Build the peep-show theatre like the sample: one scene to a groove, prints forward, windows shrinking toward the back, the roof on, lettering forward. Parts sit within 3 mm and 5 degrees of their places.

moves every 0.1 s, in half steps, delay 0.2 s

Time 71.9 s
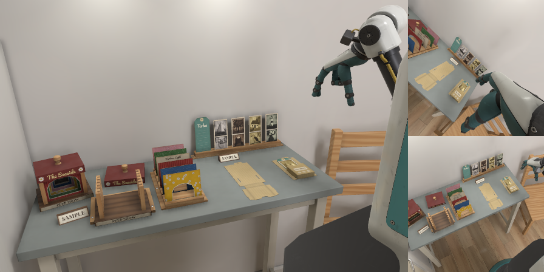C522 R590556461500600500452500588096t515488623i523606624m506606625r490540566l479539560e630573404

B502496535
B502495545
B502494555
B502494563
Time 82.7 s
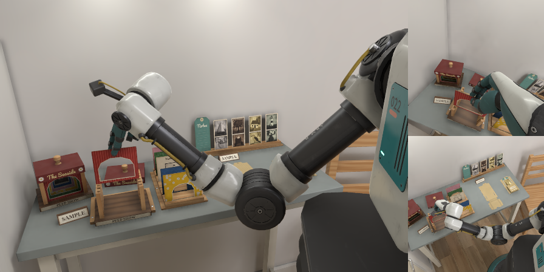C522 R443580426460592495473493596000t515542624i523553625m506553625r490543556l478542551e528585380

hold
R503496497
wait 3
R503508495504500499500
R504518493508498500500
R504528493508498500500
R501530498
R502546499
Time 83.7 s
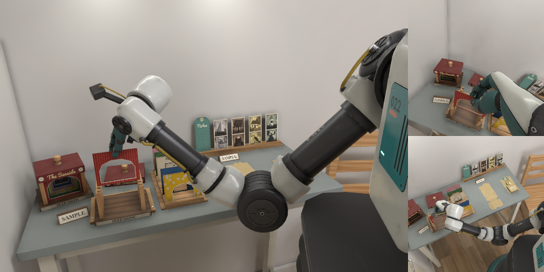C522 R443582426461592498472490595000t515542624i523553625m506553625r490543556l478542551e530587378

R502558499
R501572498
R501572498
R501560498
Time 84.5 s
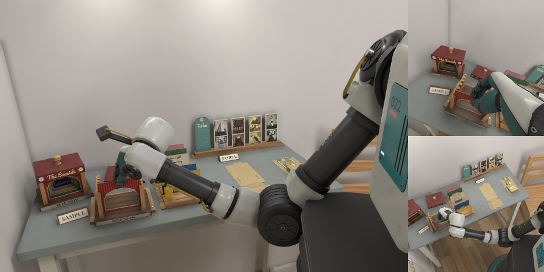C522 R443604426461592499472489595000t515542624i523553625m506553625r490543556l478542551e539593377

hold
R500496500t500507498i500496499m500496498
R498494501t501500500i500499500m500499500
R500490500t500498500i500502500m500502500
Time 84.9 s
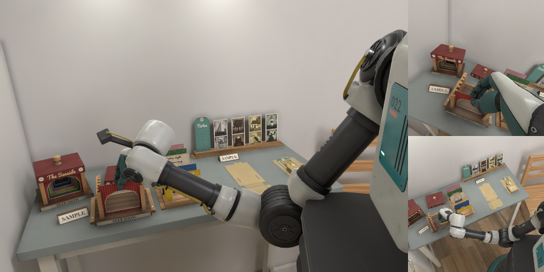C522 R443604426461592499472489595000t515541624i523553625m506553625r490543556l478542551e539593377

R502482499t500497500i500504500m500504500
R502464501
R506448509i500502500
R519450539496500499500t500498500i500501500m500501500r500498504l500499501
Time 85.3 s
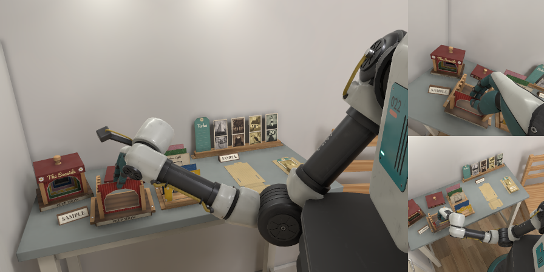C522 R443601426461592499472489595004t515538624i524557625m506557625r490543556l478542551e538593377

R534464572493500498500i500501500m500501500l501498505
R544480596491498498500t500498500r500498507l500499504
R550490601489498499500l500499503
R550494603489498499500r500500504l500500502
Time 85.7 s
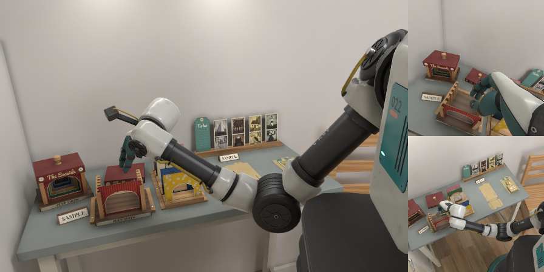C522 R447594436461592496472493596006t514536624i524558625m506558625r490541559l479540554e537592385

R550492603489500499500r500500502
R550494603489500499500r500500502l500500502
R548494603489498499500r500500502
R548496603489498499500l500500502
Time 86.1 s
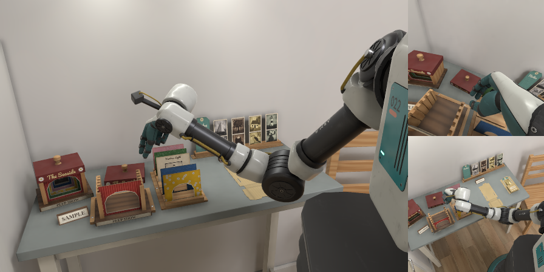C522 R458594459462592487471501596008t514536624i524558625m506558625r490540565l478540557e550588415

R549498599491498498500l501500501
R546512589491500498500l501500501
R540530572492500500500
R527544538
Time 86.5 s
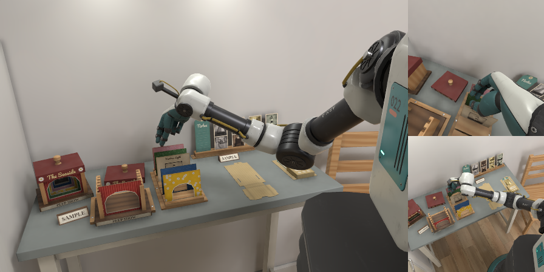C522 R467595478464591481469508595008t514536624i524558625m506558625r490541566l479540559e562578433

R515550509
R504544491
R501532489
R500514494
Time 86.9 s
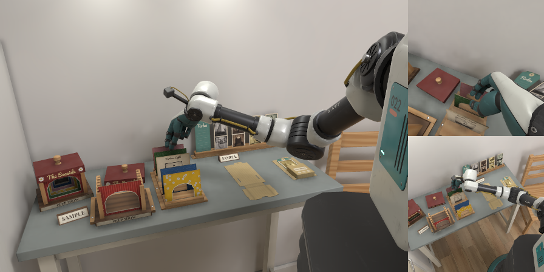C522 R471604483463591478469510595008t514536624i524558625m506558625r490541566l479540559e568578435

hold
R501496498
hold
hold
R501496498t501505500i500495500m500495500
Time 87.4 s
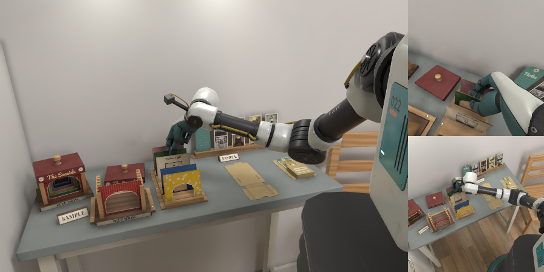C522 R471607483463591479470510595008t514536624i524558626m506558625r490541566l479540559e568579434

hold
Ri500494500m500495500
Rt500504500i500495500m500496500
Rt500505498i499497498m500498498
Rt501511496i498495497m500496497r500500497l500500498
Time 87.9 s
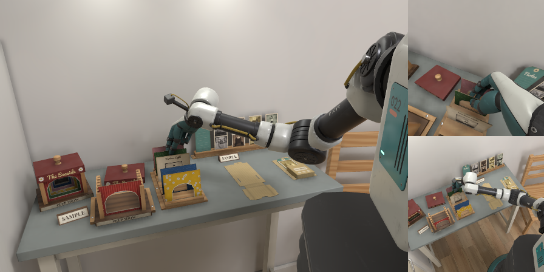C522 R471607483463591479470510595000t515539624i524554626m506554626r490541566l479540559e568579434

R499494498t502516493i498494496m500494496
R500486500r500500497l501500497
R501470502t502514495i498492497r500500497
R501450502502500499500m499493497r500500497l501501498
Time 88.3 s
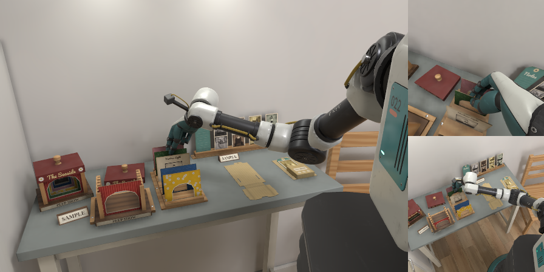C522 R471607483463591479470510595000t515541624i524553625m507553625r490541564l479540557e568579434

R498426501507500502500r500500497l500500498
R499402498513500503500
R499390490516500504500r500500497l500500498
R494388477516500506500
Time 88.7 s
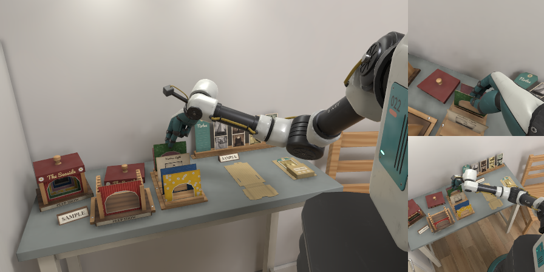C522 R470599483463591480470508595000t515541624i523553625m507553625r490540561l479540555e567576436

R483410453514500505500
R467442424509500504500r500501498l500501498
R457474402504502501500
R453492393
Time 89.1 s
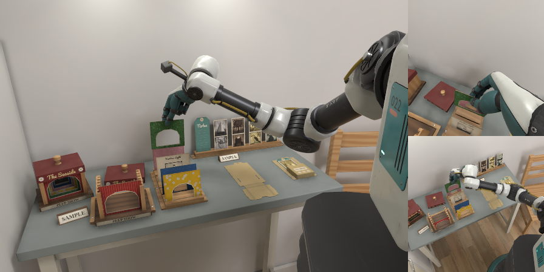C522 R468577478460591491470496595000t515541624i523553625m507553625r490540558l479540553e561575435

R454500390502502499500r499501499l500501499
R455504392
R455504392502502499500
R455502394
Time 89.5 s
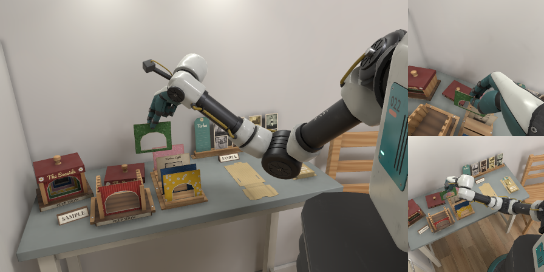C522 R459576458459591493471495596000t515541624i523553625m507553625r490542556l478542551e543585413

R454504396502502501500
R448508406
R450510428
R460508459
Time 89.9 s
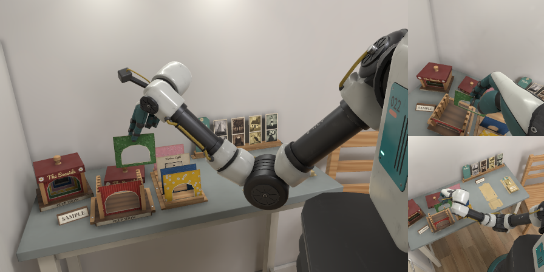C522 R449577437459591494472493596000t515541624i523553625m507553625r490542556l478542551e532587390

R476506481
R490502494
hold
R501496498
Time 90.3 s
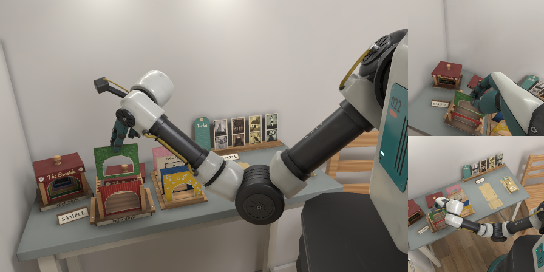C522 R442579430459591495472493596000t515541624i523553625m507553625r490542556l478542551e528585384

hold
hold
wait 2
R501508496503500497500i499493498r500501500
R503518495507498496500
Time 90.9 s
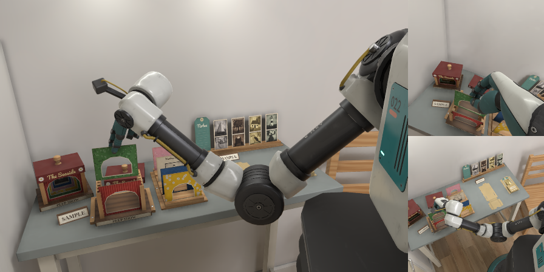C522 R442579430459591494472493596000t515541624i523553625m507553625r490542556l478542551e528585383

R502528493
R501530496
R501540498
R501552498
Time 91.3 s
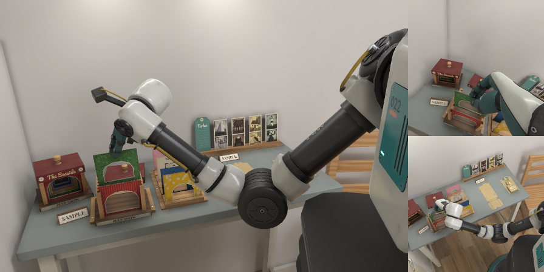C522 R442585429461592497471491595000t515541624i524553626m507553625r490543556l478542550e530587382

R501564498
R501568498
R501556498
R501536498
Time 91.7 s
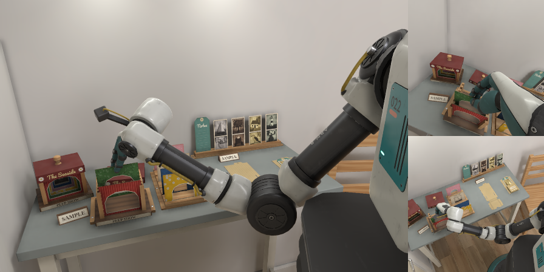C522 R442597429461592497471491595000t515541624i524553626m507553625r490543556l478542550e535591381

R501514498
hold
R501498498
hold
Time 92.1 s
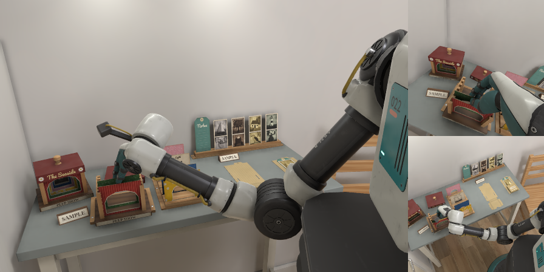C522 R442602429461592497471491595000t515541624i524553626m507553625r490543556l478542550e537592381

hold
hold
R502494499t501511496i499495498m499495497
R501492502t500504499i500498499m500498499
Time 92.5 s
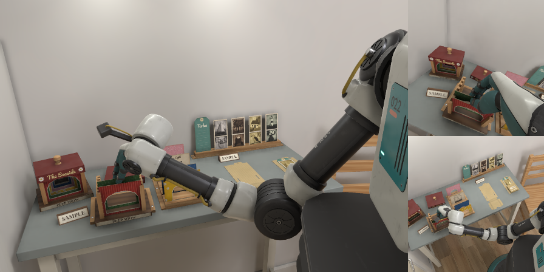C522 R442602429461592497471491595000t515541624i524553626m507553625r490543556l478542550e537592381

R501488502t500499500i500501500m500501500
R502482499t500497500i500503500m500503500
R508466500t500496500i499505500m500505500
R518452506498500499500
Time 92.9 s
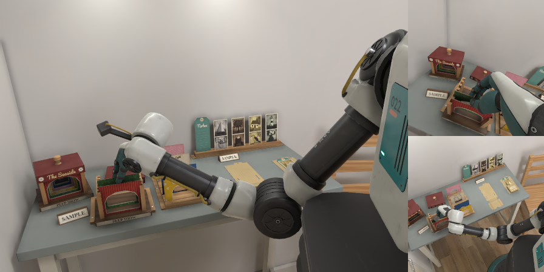C522 R442601430461592497471491595001t515539624i524554626m507554625r490543556l478542550e537592381

R549458520493498498500i500503500r500499502l500499502
R582474534491498496500r500499504l500499503
R604490543488498495500r500497505l501498506
R607492544486500493500r500499506l501499503
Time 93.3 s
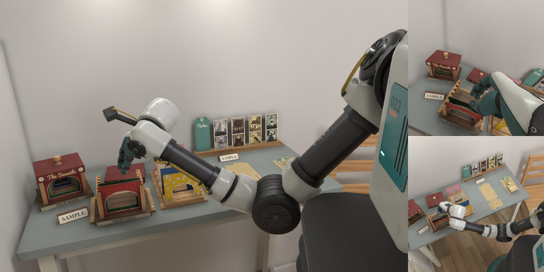C522 R448595433461592494471494595007t515536624i524558626m507558625r490542557l478541552e537592384

R607494544486500493500t500499500l500500502
R602496541486498495500r500501503l500500502
R597512536488498495500r500500502
R584530527488498495500r500500502
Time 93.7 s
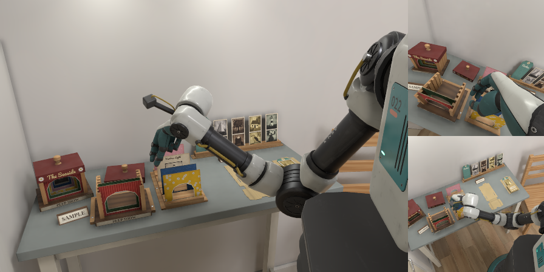C522 R469594441465592486470503595008t515535624i524559626m507558625r490540563l478540556e553595402

R552544509l500500502
R523550494
R503544487
R499534490l501499501
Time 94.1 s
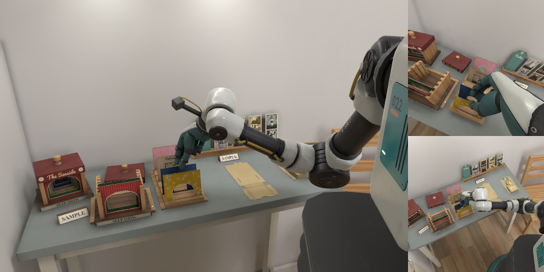C522 R483602445467592479469510595008t515535624i524559626m507558625r490541566l478540559e579591421

R499516496
hold
R502498499
R501498498
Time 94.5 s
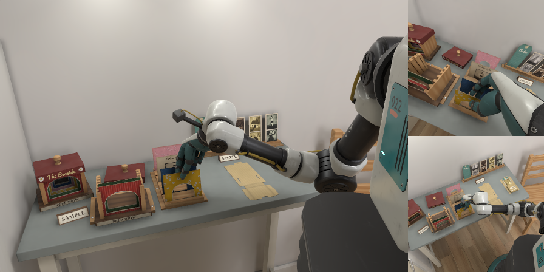C522 R483607444467592479469510595008t515535624i524559626m507558625r490541566l479539560e580593418

hold
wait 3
R498498499
hold
hold
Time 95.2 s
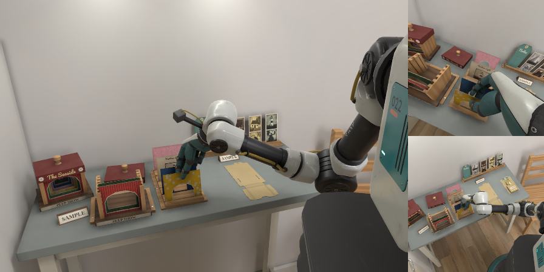C522 R483607445467592479469510595008t515535624i524559626m507558625r490541566l479539560e580593418

hold
R499498496t500505500i500494500m500495500
hold
Rt500505500i499493500m499495500
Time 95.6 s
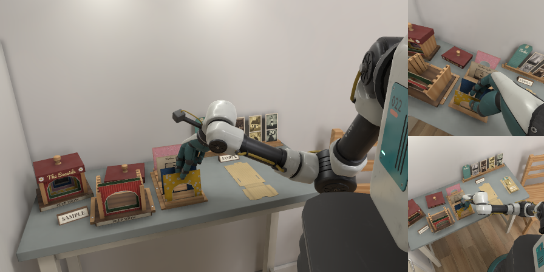C522 R483607445467592480469510595007t515536624i524558626m507557625r490541566l479539560e580593418

Rt500505500m499496500
Rt500504498i499497498m500498499
Rt501510496i499495497m500496497r500500498l500500498
R500490500t502515493i498493496m500494496r500500497
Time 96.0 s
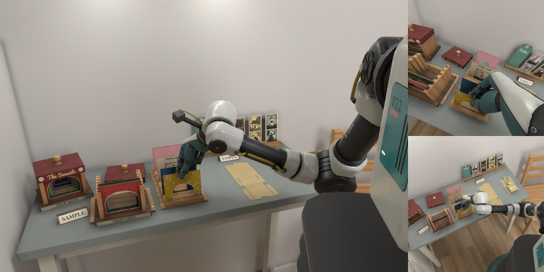C522 R483607444467592480469510595000t515539625i524553626m506553626r490541566l479539560e580593417

R498478501i498492497m499494497l501500497
R499456502502500501500r500500497
R499434502504500501500r500500497l501501497
R500408500511500503500t501514495
